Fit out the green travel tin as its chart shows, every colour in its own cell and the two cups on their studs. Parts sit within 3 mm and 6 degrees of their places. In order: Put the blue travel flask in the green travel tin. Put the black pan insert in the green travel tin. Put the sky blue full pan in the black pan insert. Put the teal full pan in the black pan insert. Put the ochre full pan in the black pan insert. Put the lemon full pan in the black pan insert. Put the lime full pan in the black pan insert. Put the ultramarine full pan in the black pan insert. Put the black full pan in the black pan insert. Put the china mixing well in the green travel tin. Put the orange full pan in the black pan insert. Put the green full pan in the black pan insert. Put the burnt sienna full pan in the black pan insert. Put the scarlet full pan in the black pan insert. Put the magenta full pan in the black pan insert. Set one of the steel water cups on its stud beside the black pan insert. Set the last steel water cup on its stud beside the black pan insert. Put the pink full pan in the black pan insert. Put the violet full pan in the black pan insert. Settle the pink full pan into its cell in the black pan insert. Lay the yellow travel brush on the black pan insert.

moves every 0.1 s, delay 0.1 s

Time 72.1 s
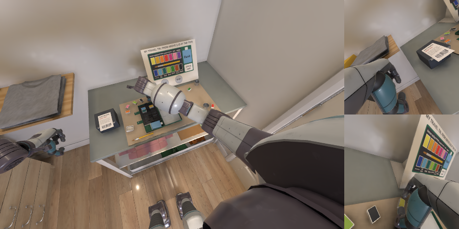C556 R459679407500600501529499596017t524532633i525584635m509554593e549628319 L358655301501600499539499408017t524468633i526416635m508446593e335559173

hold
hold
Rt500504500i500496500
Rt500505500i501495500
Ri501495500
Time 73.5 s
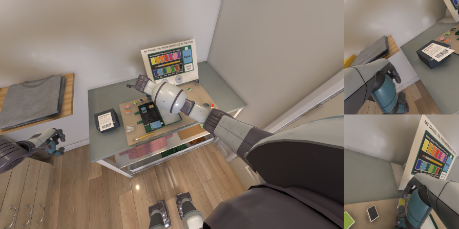C557 R459674406500600501521499598012t525535633i527579635m509554587e553628319 L358655301501600499539499408017t524468633i526416635m508446593e335559173

R499491491502468502500m500500496e542490504
R499493490502465503500m500500496e543488504
R499495489502464503500e542486504
R499497490503464503500m500501497e539483506
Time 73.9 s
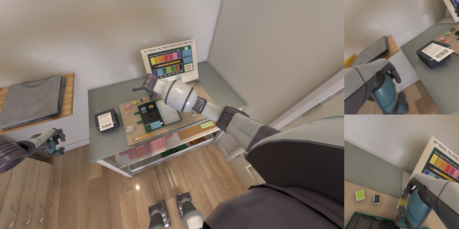C556 R459670403498600504478496598012t524535633i526579635m509554582e568624321 L358655301501600499539499408017t524468633i526416635m508446593e335559173

R499498489503463503500
R500498490503463503500
R500499490503463503500
R499501490503463503500
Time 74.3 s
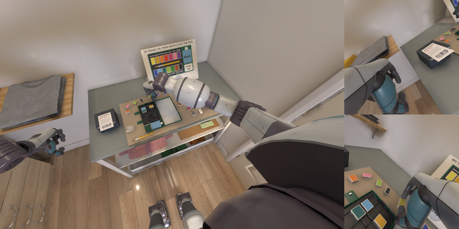C556 R458669399494600507437491577012t524535633i526579635m509555579e582616325 L358655301501600499539499408017t524468633i526416635m508446593e335559173

R499501490503465502500
R499500491504467502500e507469520
R499500492504468502500
R499500493504468501500
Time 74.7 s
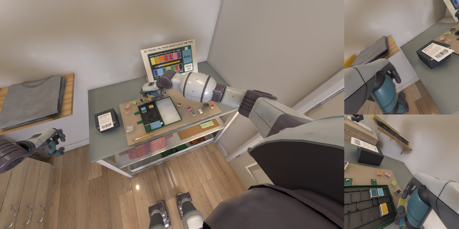C556 R457669394489599509406487530012t524535633i526579635m509555579e588605331 L358655301501600499539499408017t524468633i526416635m508446593e335559173

R498503490504467501500
R498504491505469501500
R499505492504472500500
R498507494503480500500
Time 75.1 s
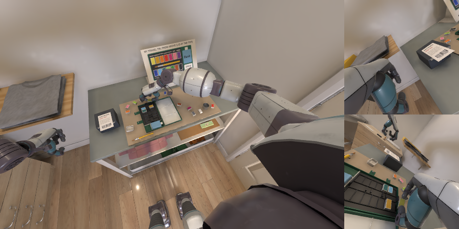C556 R457670391484598510402485490012t524535633i526579635m509555579e585601335 L358655301501600499539499408017t524468633i526416635m508446593e335559173

R498508497502488500500
R500507498500494499500
hold
R500500501
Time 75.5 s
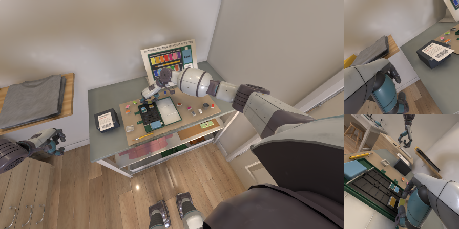C556 R457673389482598511407487465012t524535633i526579635m509555579e580603335 L358655301501600499539499408017t524468633i526416635m508446593e335559173

hold
R500501500500500500500
hold
R500500500499500500500
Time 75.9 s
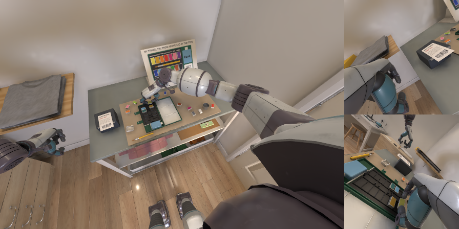C556 R457673389482598510408487464012t524535633i526579635m509555579e580603335 L358655301501600499539499408017t524468633i526416635m508446593e335559173

R500502501495500498500
R500504501490499495500
R499505501487499494500
R498506501487499495500
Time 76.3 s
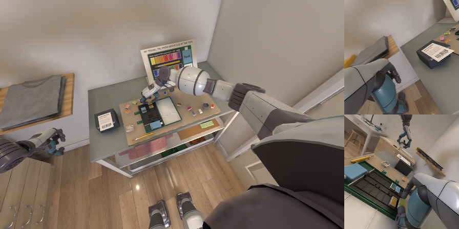C556 R457675389486599501407487465012t524535633i526579635m509555579e576603337 L358655301501600499539499408017t524468633i526416635m508446593e335559174

R499505501492500496500
R500505500497500498500e493497503
R502502499
R503501499500500499500
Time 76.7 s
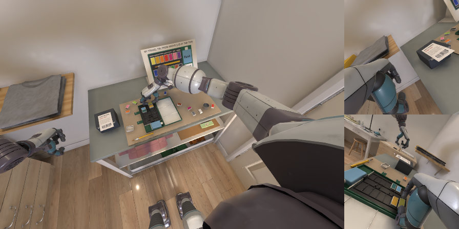C557 R457677389490599491407488466012t524535633i526579635m509555579e569602339 L358655301501600499539499408017t524468633i526416635m508446593e335559173

R501503500497501494500
R497504501494501489500
R495503502493501487500
R497503502495500489500
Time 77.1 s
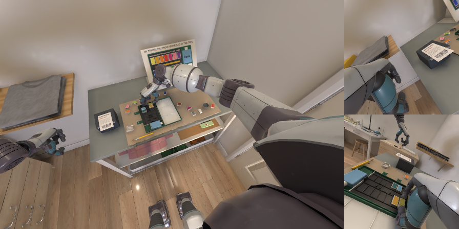C556 R457678389500599485406495467012t524535633i526579635m509555579e565600340 L358655301501600499539499408017t524468633i526416635m508446593e335559173

R499502502497500493500
hold
R500503501
hold
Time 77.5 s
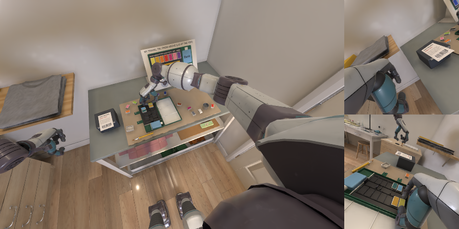C556 R457678389508598481406501467012t524535634i526579635m509555579e558598343 L358656301501600499539499408017t524468633i526416635m508446593e335559174

Rt501505499i500496499m500501500
R500501501t500502500i500499500
R500500501t500499500i500501500m500499500
Rm500499500
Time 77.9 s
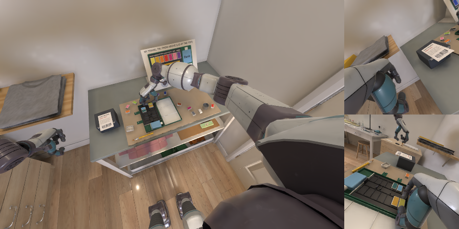C556 R457678389508598481406501467013t524535634i526579635m509556579e558598343 L358656301501600499539499408017t524468633i526416635m508446593e335559174

Rt500499500i500502500
Rt500498500i499503500
Rt500497500i499505500
Rt500498500i499505500
